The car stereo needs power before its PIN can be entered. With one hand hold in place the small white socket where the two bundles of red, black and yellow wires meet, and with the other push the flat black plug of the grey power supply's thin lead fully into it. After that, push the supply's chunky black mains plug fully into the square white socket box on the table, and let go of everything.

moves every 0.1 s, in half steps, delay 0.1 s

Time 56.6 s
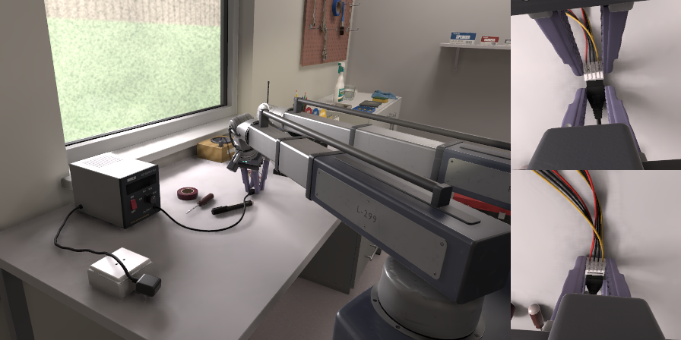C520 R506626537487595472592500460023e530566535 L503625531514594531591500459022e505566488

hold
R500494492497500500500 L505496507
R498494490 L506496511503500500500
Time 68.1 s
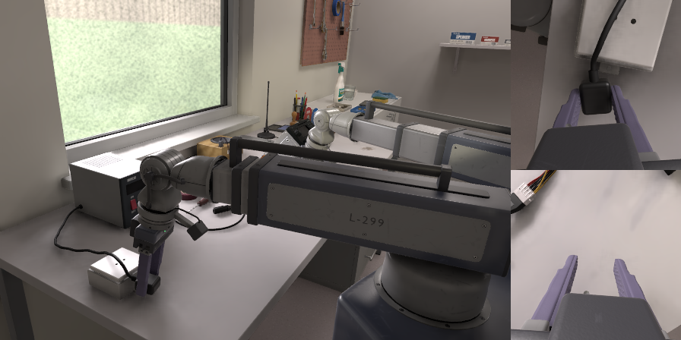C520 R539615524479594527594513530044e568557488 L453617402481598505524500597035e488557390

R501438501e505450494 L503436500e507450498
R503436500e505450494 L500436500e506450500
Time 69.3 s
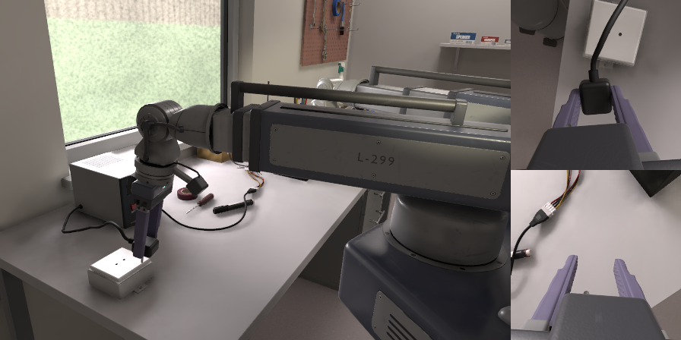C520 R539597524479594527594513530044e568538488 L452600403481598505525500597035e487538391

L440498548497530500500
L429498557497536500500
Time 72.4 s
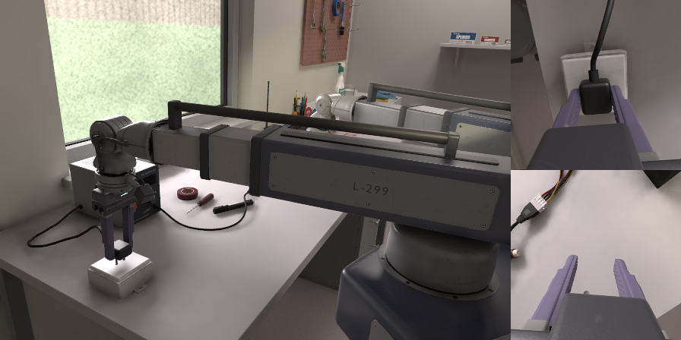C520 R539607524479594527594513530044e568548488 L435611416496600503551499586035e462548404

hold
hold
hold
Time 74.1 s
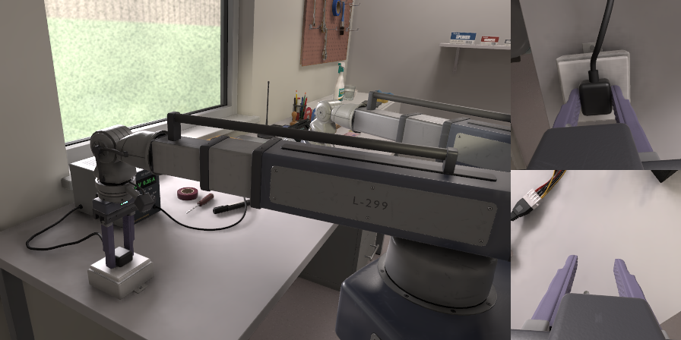C520 R540612524479594527594513530044e568553488 L436615416495600503551500586035e462553404

hold
hold
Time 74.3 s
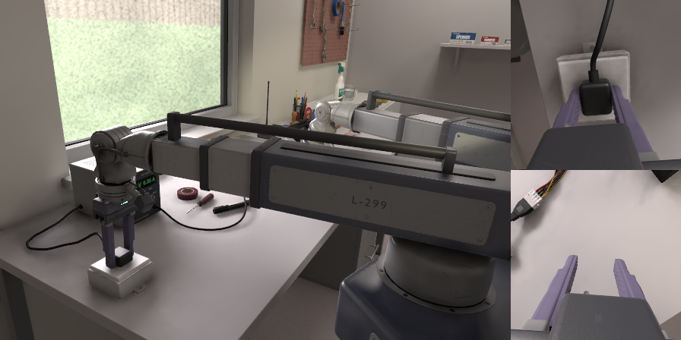C520 R540612524479594527594513530044e568553488 L436615416495600503550500586035e462553404

R500498500 L500498500499500499515
hold
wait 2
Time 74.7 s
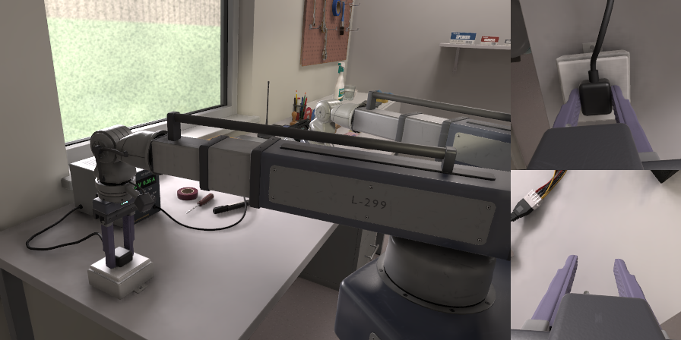C520 R539612524479594527594513530044e568553488 L436615416495600503550500586041e462553404

hold
hold
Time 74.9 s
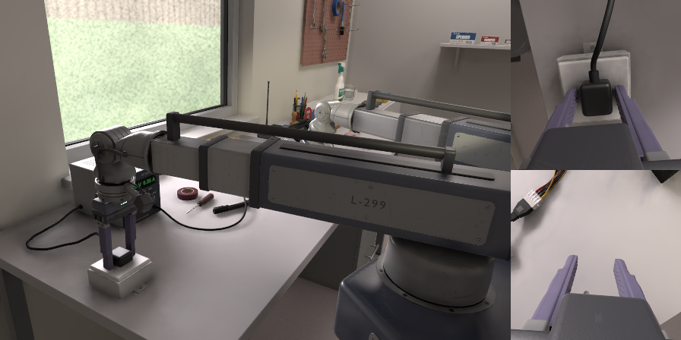C520 R539612524479594527594513530044e568553488 L435616416495600503550500586050e462553404

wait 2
R500496500 L503496500
R500486500e500488500 L503486500e500488497
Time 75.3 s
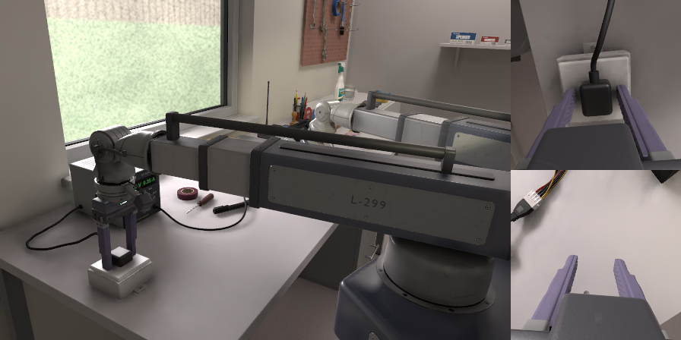C520 R539612524479594527594513530044e568553488 L435615416495600503550500586050e462553404

R503470500e500472500 L501470499e499472499
R503452500e503458497 L500452500e499458499
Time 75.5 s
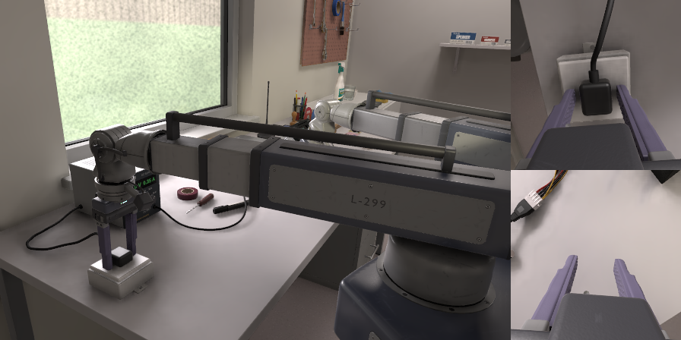C520 R539609524479594527594513530044e568550488 L436613416495600503551500586050e462550404

R503440500e504452496 L500440500e501452499
R500434500e505450494 L501434501e501450499
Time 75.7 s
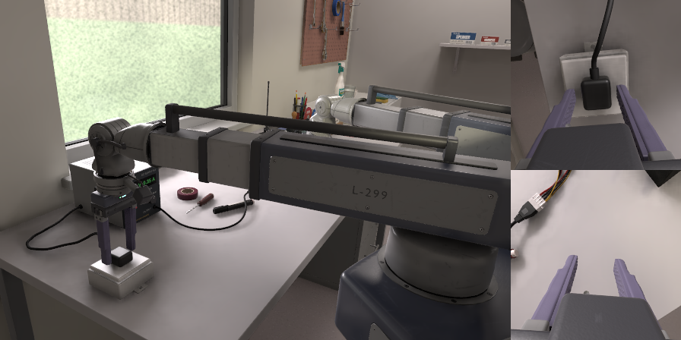C520 R539606524479594527594513530044e568546487 L435610416495600503551500586050e461546404

R500438500e504452496 L503436500e501452499
R500446500e499452501 L503442500e500452500
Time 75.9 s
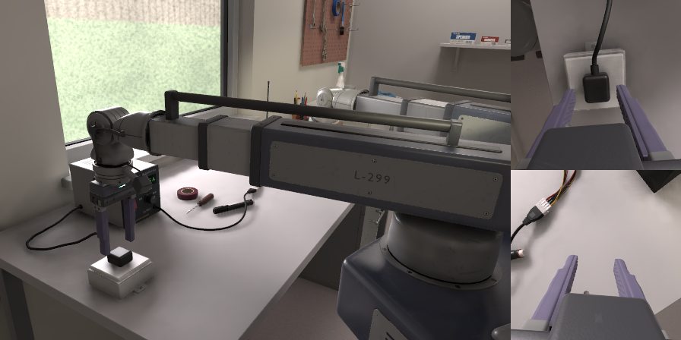C520 R539599524478593528594513531044e569541487 L436603416495600503550500586050e462541404

R501458501e495458506 L500456500e497458500
L500476500
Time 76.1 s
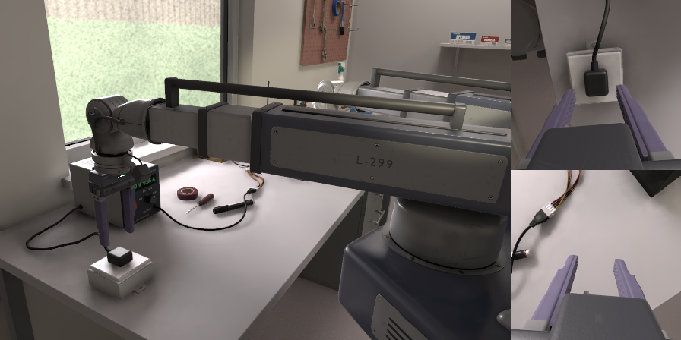C520 R539595524478594528594513530044e568536487 L436599416495600503550500586050e462536404

hold
L503500500
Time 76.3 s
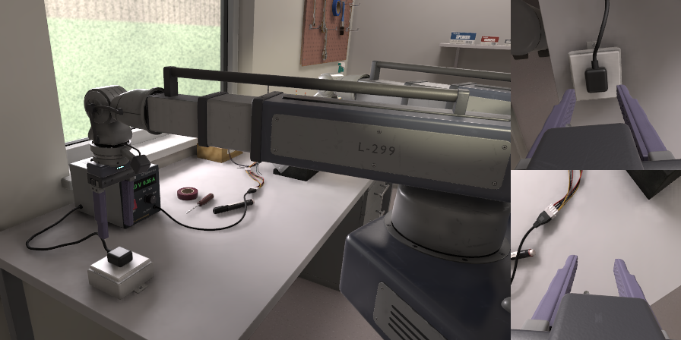C520 R539594524479594527594513530044e568535488 L435598416495600503550500586050e461535404

hold
hold
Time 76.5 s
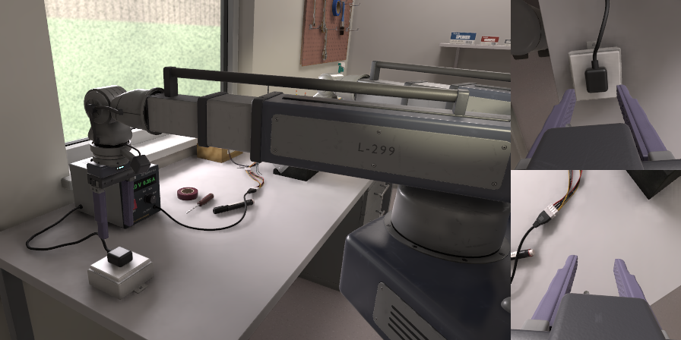C520 R539594524479594527594513530044e568535488 L435598416495600502550500586050e462535404

hold
hold
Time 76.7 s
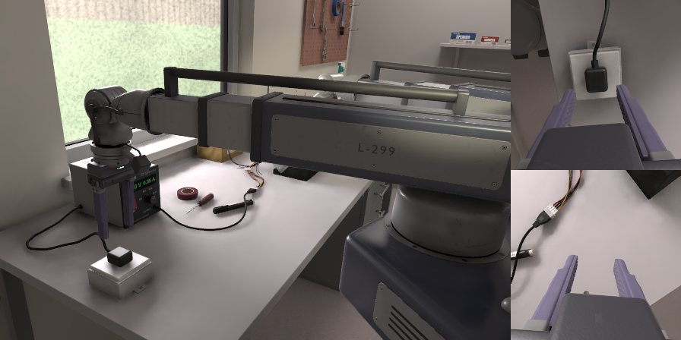C520 R539594524479594527594513530044e568535488 L436598416495600503550500586050e462535404

hold
hold
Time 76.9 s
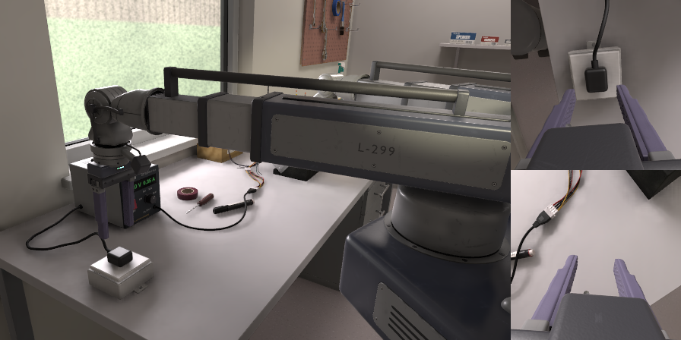C520 R539594524479594527594513530044e568535488 L436598416495600503550500586050e462535404

hold
hold
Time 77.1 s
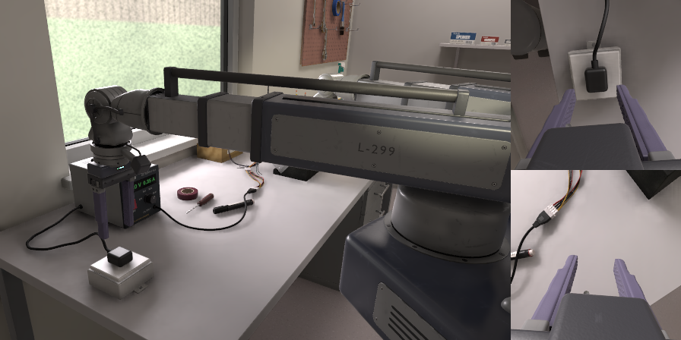C520 R539594524479594527594513530044e568535488 L436598416495600503550500586050e462535404

done
